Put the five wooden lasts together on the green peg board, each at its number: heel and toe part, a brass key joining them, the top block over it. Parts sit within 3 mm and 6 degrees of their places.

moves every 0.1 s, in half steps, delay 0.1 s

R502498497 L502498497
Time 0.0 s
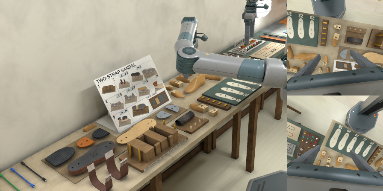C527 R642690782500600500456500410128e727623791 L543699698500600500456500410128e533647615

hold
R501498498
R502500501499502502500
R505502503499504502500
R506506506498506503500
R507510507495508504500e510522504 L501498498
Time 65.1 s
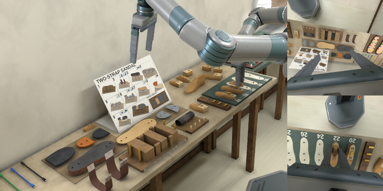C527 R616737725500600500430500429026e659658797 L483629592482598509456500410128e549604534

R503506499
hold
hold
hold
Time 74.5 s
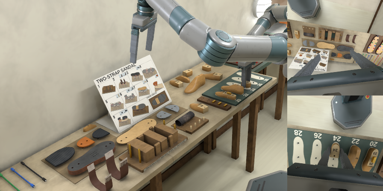C527 R629746741500600500431500428037e684657802 L483629593482598509456500410128e549604534

R503512499 L503498499
hold
hold
hold
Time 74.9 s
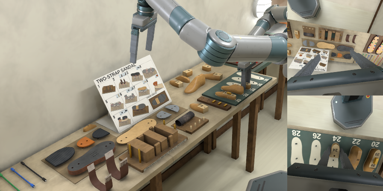C527 R629748741500600500431500428037e684658802 L483629593482598509456500410128e549604534

hold
R503502499500500500512
hold
hold
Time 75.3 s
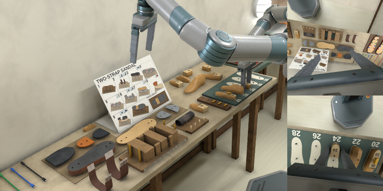C527 R629749741500600500431500428049e684658802 L483629592482598509456500410128e549604534

R502498501
R502490501
R502474501
R496448502
R485418505e492458509
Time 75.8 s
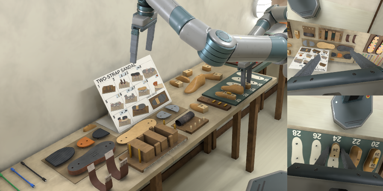C527 R629747741500600500431500428049e684657802 L483629593482598509456500410128e549604534

R465404511500502500500e479448511
R439412519
R409440529500504500505
R380468539500504500500
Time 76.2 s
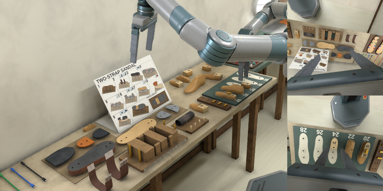C527 R624733743500600500430500428049e681650803 L483629593482598509456500410128e549604534

R357488548500506500509
R343496553500508500500e397498481
R334498555499510502505e389496474
R329496557501510503500
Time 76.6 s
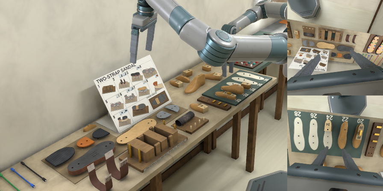C527 R600729751501600500428500431058e667648801 L483629593482598509456500410128e549604534

R329498557501510503500
R329498557502510501500
R332500556502510501500
R336502556502508504500
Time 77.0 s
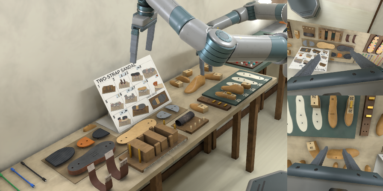C527 R570729760501600499424500435063e646648795 L483629592482598509456500410128e549604534

R345508553502508504503
R362518549
R382530540503504502500
R408542535503504502500
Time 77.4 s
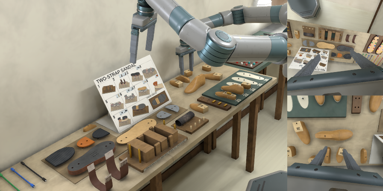C527 R541730769501600498421500439066e625649782 L483629592482598509456500410128e549604534

R435544526
R463536517
R485526509
hold
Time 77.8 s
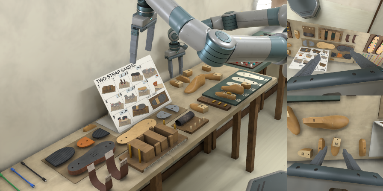C527 R527737774501600498420500441066e611653768 L483630592482598509456500410128e549604534

hold
hold
hold
R502522501502502501500
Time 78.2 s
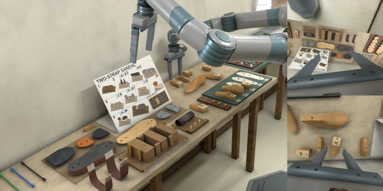C527 R527739774500600499420500441066e610654767 L483629592482598509456500410128e549604534

R502544501
R504562500
R504560500
R504544500
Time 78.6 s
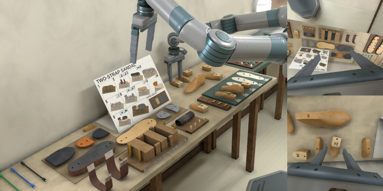C527 R527745774500600500419500441066e609657765 L483629592482598509456500410128e549604534

R503524499
hold
R503502499499500502460
R504498500499500502460
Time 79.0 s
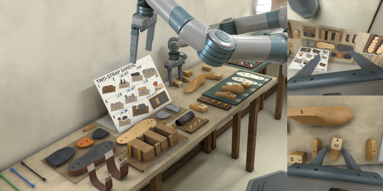C527 R527751774500600500419500441066e608661762 L483629592482598509456500410128e549604534

R504498500500500500460
R504498500500500500490
R504494500500500500490
R506482499500500500490
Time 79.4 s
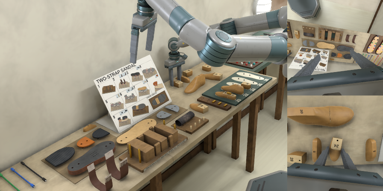C527 R527751775500600500419500441050e608661762 L483629592482598509456500410128e549604534

R511462497
R529428495500498500500
R550400491
R577388486499494502500
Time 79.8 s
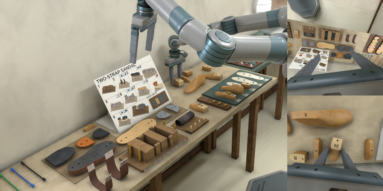C527 R528746774500600500419500441050e611658767 L483630592482598509456500410128e549604534

R597394480497494501500
R622418474498492499500
R642446468498490496500
R661472463498486496500
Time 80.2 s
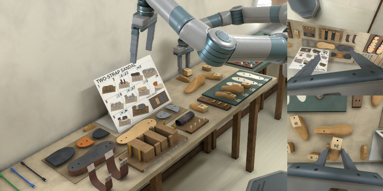C527 R543728771499600501421499438050e628648784 L483629592482598509456500410128e549604534

R674488462497484498500
R682496460497484498500e633494558
R683498458497484498500e632492549
R678498459499486497500e624488539
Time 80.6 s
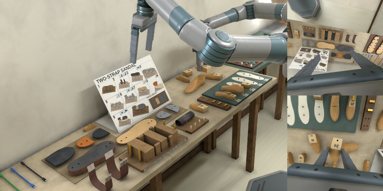C527 R572725765499600501427499432050e651646797 L483629592482598509456500410128e549604534

R669500463499488497500
R648504466499490497500
R624512471498490496500
R594532478
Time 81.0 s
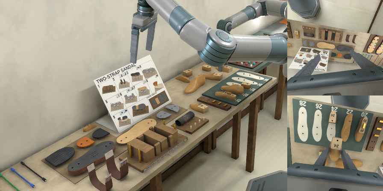C527 R601725758499600501433500426050e673644803 L483629592482598509456500410128e549604534

R563556485498496499500
R536574491500498500500
R517584496
R507574500
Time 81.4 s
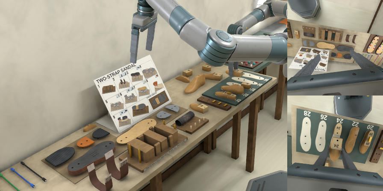C527 R614733755500600500435500424050e682648804 L483629593482598509456500410128e549604534

R503556499
R503532499500500500500
hold
hold
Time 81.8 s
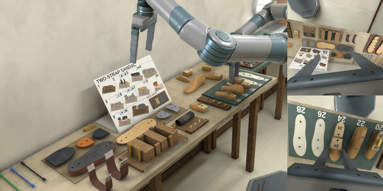C527 R614744755500600500435500424050e681653803 L483629593482598509456500410128e549604534

hold
R504498498
R506500494
R506504494
R505508496
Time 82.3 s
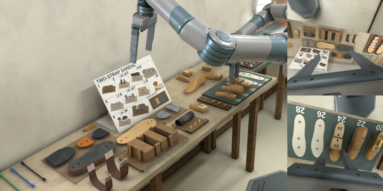C527 R615745755500600500435500424050e681653803 L483629593482598509456500410128e549604534

R503510499
R503512499
R503512499
R503512499
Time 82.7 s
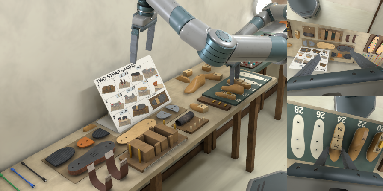C527 R615747754500600500435500424050e681654802 L483629593482598509456500410128e549604534

hold
hold
hold
R500500500500498500512
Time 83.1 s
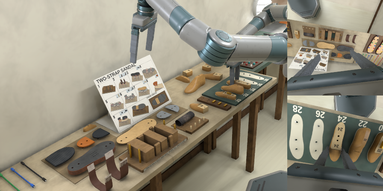C527 R615748754500600500435500424050e681655802 L483629593482598509456500410128e549604534

hold
hold
R503498499
R503490499e498488503
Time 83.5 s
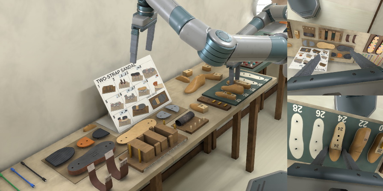C527 R615749754500600500436500423062e680655802 L483629593482598509456500410128e549604534

R503474499
R501452498
R503428499
R503426499
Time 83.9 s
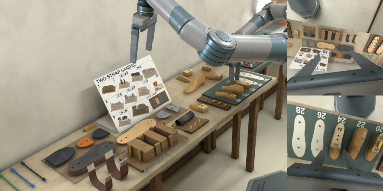C527 R615743754500600500436500423062e681653803 L483629593482598509456500410128e549604534

R502442501
R496466491500494500500
R485484479500482500500
R468494457500462500490
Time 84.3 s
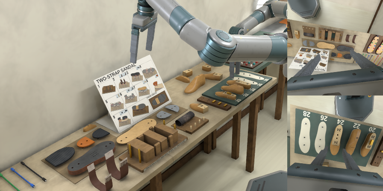C527 R615734754500600500437500422062e682648804 L483629592482598509456500410128e549604534

R449498434500440500500
R430500408500422500472e369514473
R413498383500406500500e339516457
R400498365500398500490e318514437
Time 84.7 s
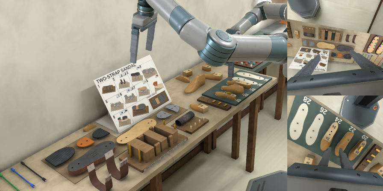C527 R605734741500600500470500405034e667650801 L483629593482598509456500410128e549604534

R392498356499394502500e316508422
R396506361499396502500
R407514372499400502500
R424522395499412502500
